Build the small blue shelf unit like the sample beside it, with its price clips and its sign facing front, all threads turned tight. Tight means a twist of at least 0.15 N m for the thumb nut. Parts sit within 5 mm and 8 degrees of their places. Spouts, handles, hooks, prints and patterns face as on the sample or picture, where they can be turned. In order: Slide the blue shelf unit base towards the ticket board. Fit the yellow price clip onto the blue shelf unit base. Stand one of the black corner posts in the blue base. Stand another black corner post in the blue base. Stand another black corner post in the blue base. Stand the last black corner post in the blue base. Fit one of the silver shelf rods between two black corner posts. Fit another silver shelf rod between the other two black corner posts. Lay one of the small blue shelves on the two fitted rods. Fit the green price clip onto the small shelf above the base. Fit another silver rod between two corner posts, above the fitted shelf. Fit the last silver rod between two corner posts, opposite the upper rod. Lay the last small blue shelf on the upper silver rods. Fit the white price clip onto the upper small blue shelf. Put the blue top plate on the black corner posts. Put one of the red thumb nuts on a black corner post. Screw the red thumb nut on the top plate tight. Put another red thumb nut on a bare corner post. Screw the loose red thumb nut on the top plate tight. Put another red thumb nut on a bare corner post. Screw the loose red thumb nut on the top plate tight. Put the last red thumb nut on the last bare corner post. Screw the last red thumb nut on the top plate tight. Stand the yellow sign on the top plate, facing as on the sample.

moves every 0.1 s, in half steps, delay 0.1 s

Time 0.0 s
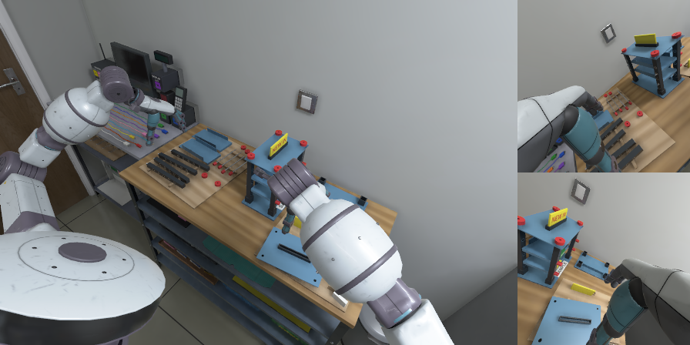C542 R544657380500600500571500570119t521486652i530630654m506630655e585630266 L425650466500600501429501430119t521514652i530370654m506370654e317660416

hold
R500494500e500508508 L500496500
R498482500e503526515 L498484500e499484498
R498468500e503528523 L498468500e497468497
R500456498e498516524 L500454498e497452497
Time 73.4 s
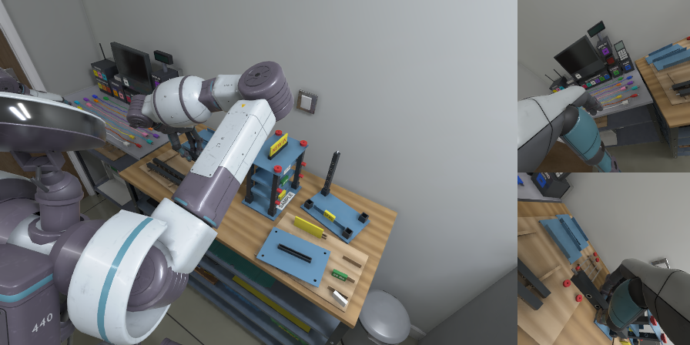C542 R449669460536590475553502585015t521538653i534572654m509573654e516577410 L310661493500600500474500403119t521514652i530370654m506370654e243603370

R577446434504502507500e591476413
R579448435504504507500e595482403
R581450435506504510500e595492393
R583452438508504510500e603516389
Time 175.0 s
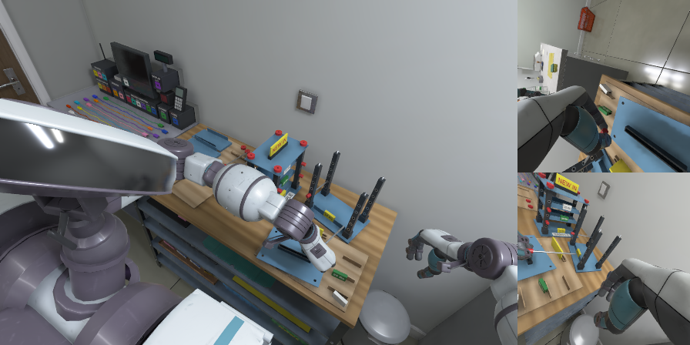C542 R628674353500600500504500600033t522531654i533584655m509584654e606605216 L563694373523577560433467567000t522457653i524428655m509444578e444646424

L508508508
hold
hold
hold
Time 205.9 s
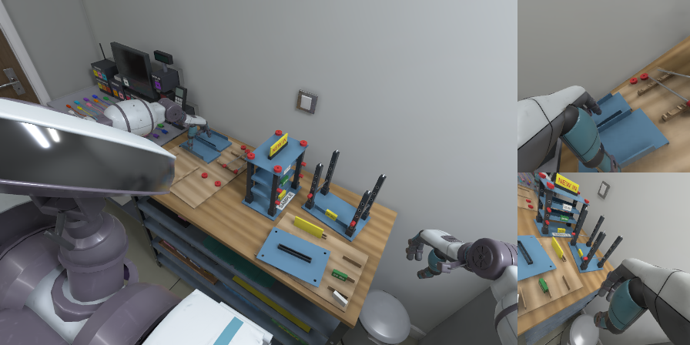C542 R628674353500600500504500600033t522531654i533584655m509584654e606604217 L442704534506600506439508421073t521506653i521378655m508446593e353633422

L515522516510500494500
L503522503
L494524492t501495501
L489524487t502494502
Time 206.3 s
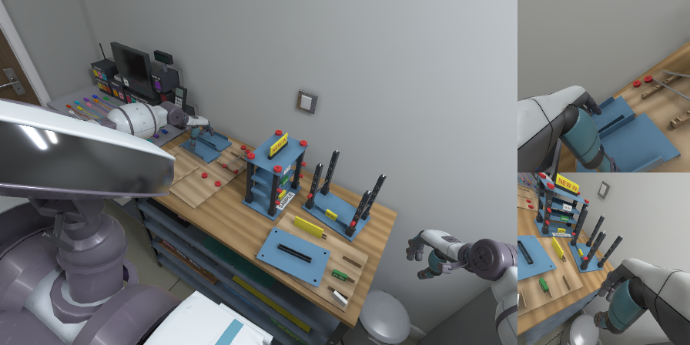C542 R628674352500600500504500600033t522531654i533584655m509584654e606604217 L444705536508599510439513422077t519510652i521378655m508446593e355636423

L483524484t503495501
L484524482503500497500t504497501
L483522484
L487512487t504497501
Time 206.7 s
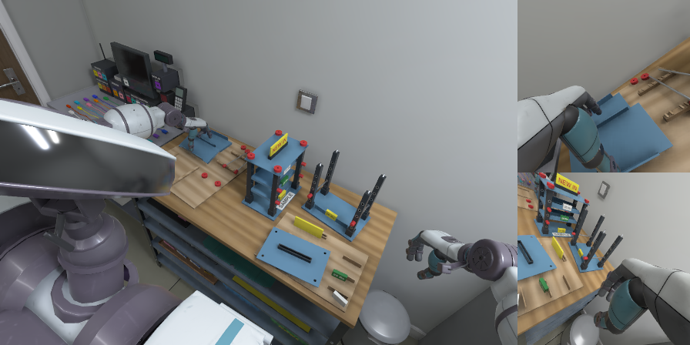C542 R628674352499600500504500600033t522531654i533584655m509584654e606604217 L441707533508599509439512421075t520507653i521378655m508446593e352635421

L487496485498500500500
L486482480493500504500
L483472477487500509500
L481474477487500511500t500502500e491472504
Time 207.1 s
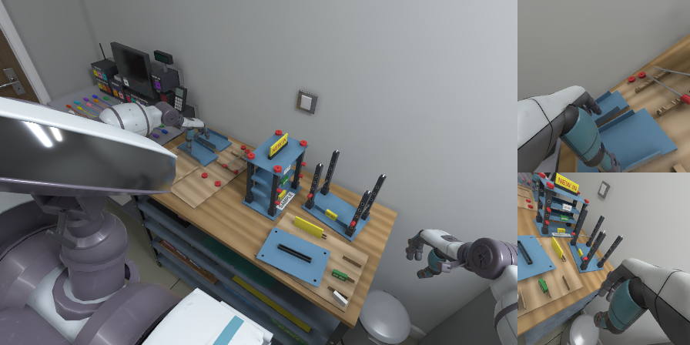C542 R628674353500600500504500600033t522531654i533584655m509584654e606604216 L438704529505600506439508421071t523503654i521378655m508446593e348634420

L489486485490500506500t499502499
L495494495t498502499
hold
L500502500500500502500
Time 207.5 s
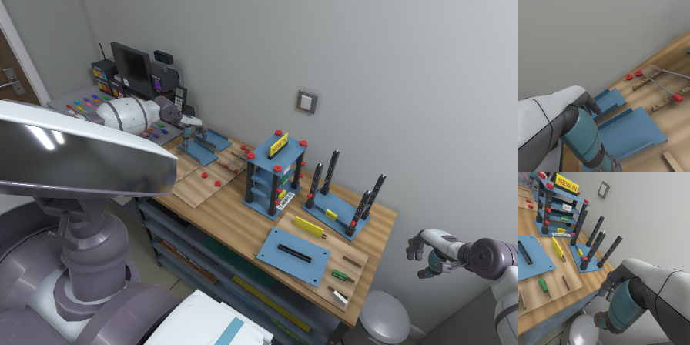C542 R628674353500600500504500600033t522531654i533584655m509584654e606605216 L436701526502600500439501421073t522505653i521378655m508446593e347630420

hold
hold
L500500500
hold
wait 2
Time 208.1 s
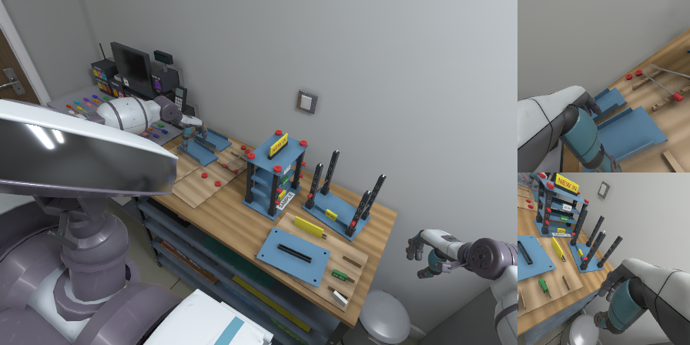C542 R628674353500600500504500600033t522531654i533584655m509584654e606605216 L436701526501600500439501421073t522506653i521378655m508446593e347630420

L501518494500504498500
L504532491500510498500
L502538492500508500500
L500530498
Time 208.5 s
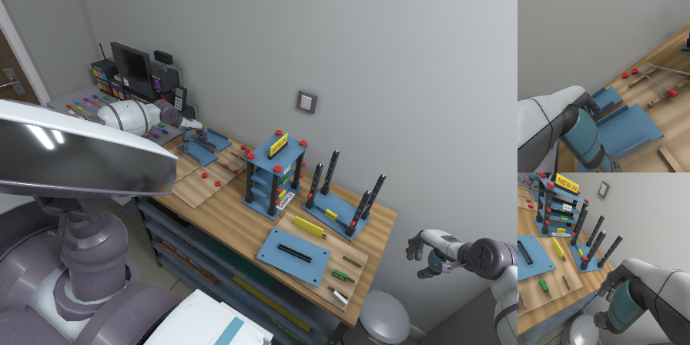C542 R628674353500600500504500600033t522531654i533584655m509584654e606605216 L437706525501600500436501424073t522506653i521378655m508446593e347631420

L500528498
L502524499
L500516500
hold
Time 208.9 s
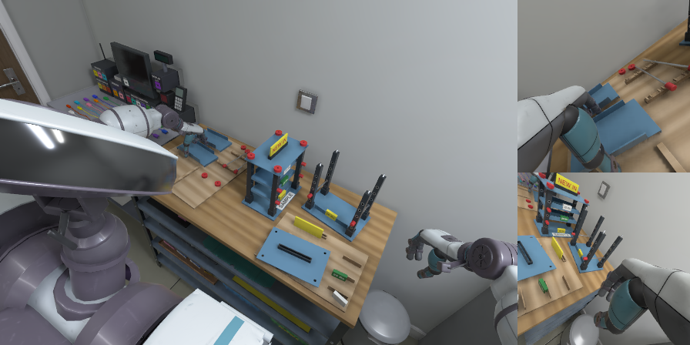C542 R628674353500600500504500600033t522531654i533584655m509584654e606605216 L437711525501600500435501424073t522506653i521378655m508446593e348634420

hold
hold
Lt500496500i500502499
Lt500494500i500504499
hold
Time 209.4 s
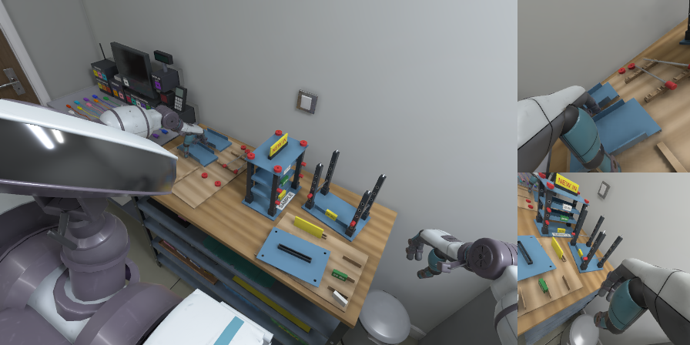C542 R628674353500600500504500600033t522531654i533584655m509584654e606605216 L437711525501600500435501424070t522504653i522380655m508446593e348634420

Lt500494500i500505500
Lt500494500i500507500
Lt500494500i500503500
Lt500499500
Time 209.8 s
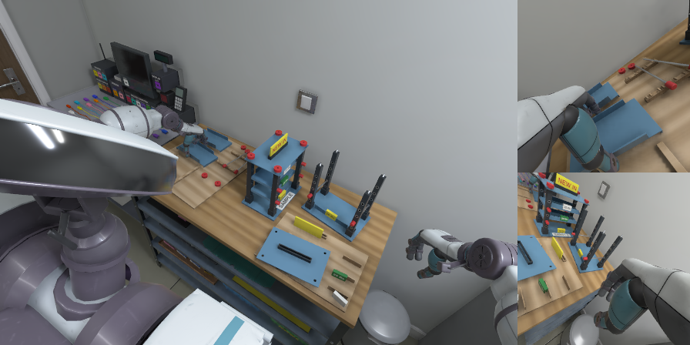C542 R628674353500600500504500600033t522531654i533584655m509584654e606605216 L437712525501600500435501424061t522497653i522386654m508446593e348634420

Lt500493500i500508501m500500499
Lt500487501i501516502m501500496
Lt500481500i501521501
L500496500m500500496
L500488500t500480500m500500496
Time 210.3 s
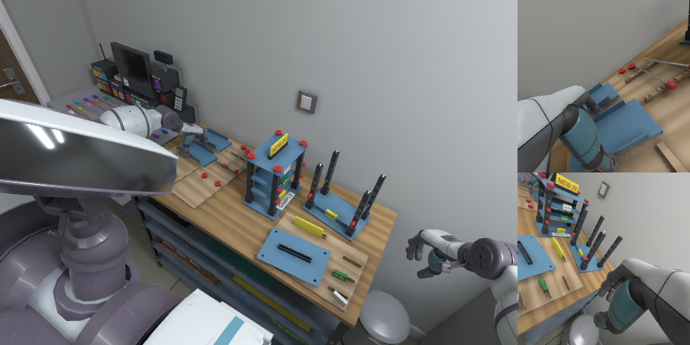C542 R628674353500600500504500600033t522531654i533584655m509584654e606605216 L437711525501600500435501424059t522496653i521388655m509446589e348634420

L500478500t501480500m500500496
L500470500m500500496
L500464498
L502458499m500500496
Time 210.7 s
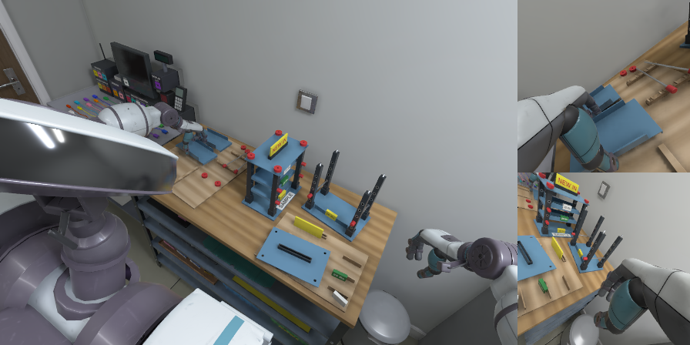C542 R628674353500600500504500600033t522531654i533584655m509584654e606605216 L436707525501600500435501424059t521496653i521388655m509446584e347633420

L502464500
Lm500500496
hold
L500500500m500499498
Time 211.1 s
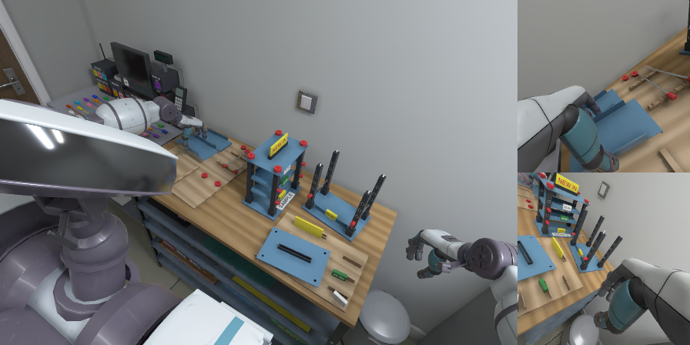C542 R628674353500600500504500600033t522531654i533584655m509584654e606605216 L437701525501600500435501424059t521496653i521388655m509446580e346631420

hold
hold
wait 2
L517472490
L536442480502500499500e495476503
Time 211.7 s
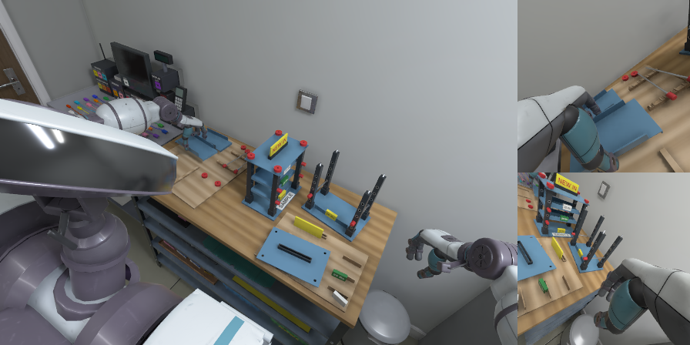C542 R628674353500600500504500600033t522531654i533584655m509584654e606605216 L437701525501600500435501424059t521496653i521388655m509445579e346631420

L552418471e497470503
L557412466503502497500e501474504
L562410463503502497500e504476507
L562412465503500497500
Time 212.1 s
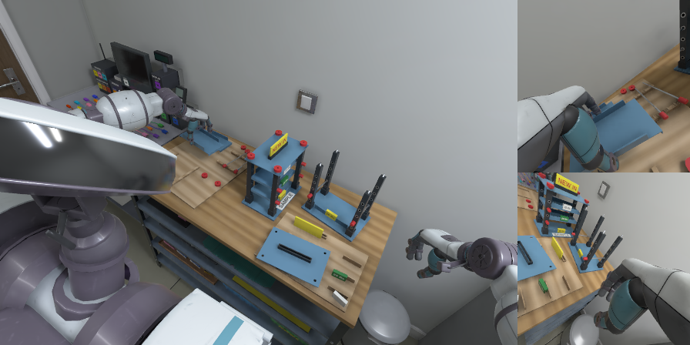C542 R628674353500600500504500600033t522531654i533584655m509584654e606604216 L447687519503600502435504424059t521496653i521388655m509445579e346626420

L564416464503500497500
L566416464
L567418461503500497500
L569420459503500497500e525478516
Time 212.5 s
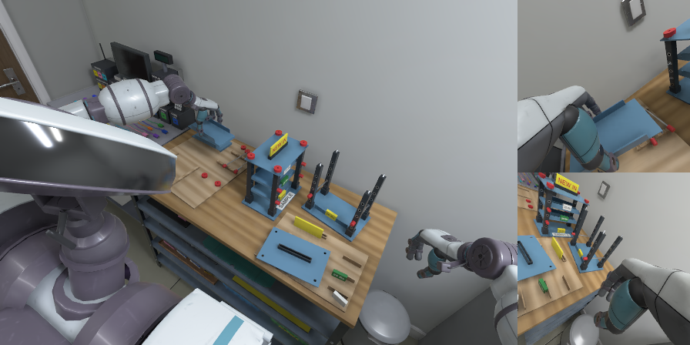C542 R628674353500600500504500600033t522531654i533584655m509584654e606604217 L460668512505600504435507424059t521496653i521388655m509445579e348622422

L572422458503502497500e530478520
L574424458503502497500e536480521
L576430457503502497500e540484520
L578428457505500497500e544482521
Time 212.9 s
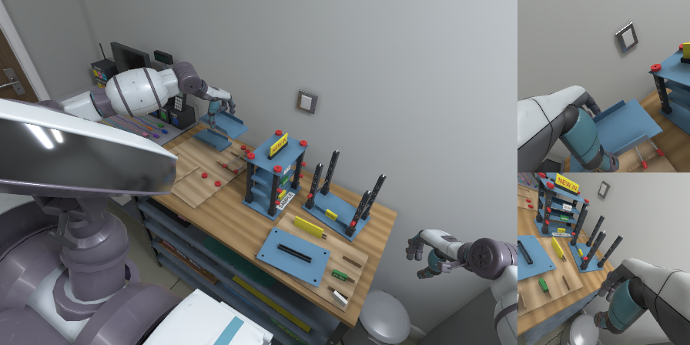C542 R628674353500600500504500600033t522531654i533584655m509584654e606605217 L476652503508599507435510425059t521496653i521388655m509445579e354618426

L581434456505500497500e548484522
L581442454503500497500e553486521
L586440451503502495500e557484520
L586444451505502495500e561484521
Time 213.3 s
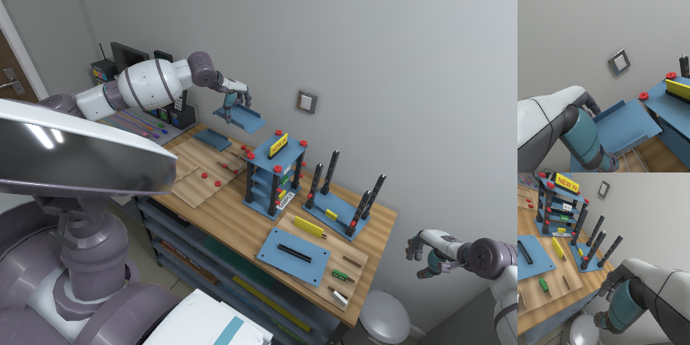C542 R628674353500600500504500600033t522531654i533584655m509584654e606604216 L493638494510599510435514425059t521496653i521388655m509445579e365615431

L588454449505502495500e565488520
L589456447505500495500e570486519
L591454448505500495500e572482517
L591466446505500497500e577488514
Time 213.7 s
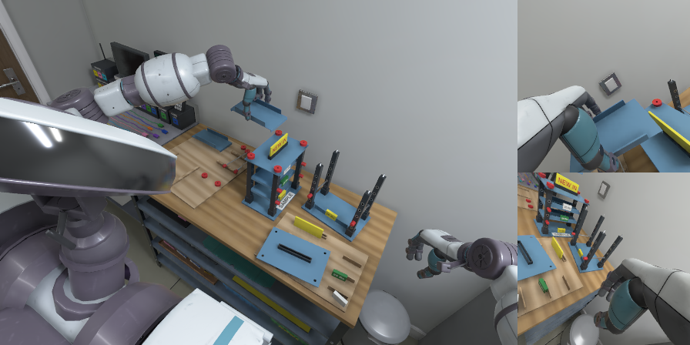C542 R628674353500600500504500600033t522531654i533584655m509584654e606604216 L512627483514598513435519426059t521496653i521388655m509445579e378611435

L593466446505502495500e579488513
L595466447505502495500e582486509
L593480446505500495500e585490506
L595478445508500494500e586488502
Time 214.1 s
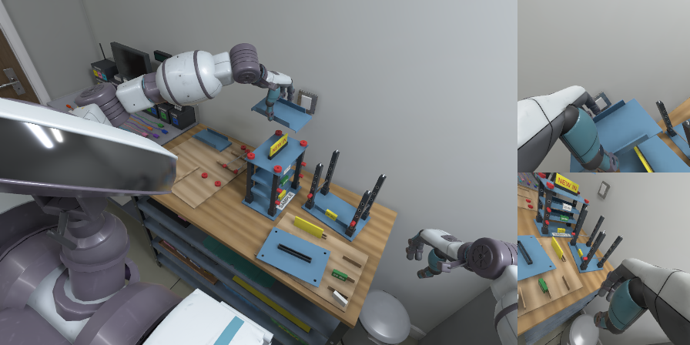C542 R628674353500600500504500600033t522531654i533584655m509584654e606604217 L532621472516597516435523428059t521496653i521388655m509445579e396609438

L596488443505502495500e586492500
L596500443505502495500e589498497
L598504443505500495500e588502492
L595510445505500495500e587504488
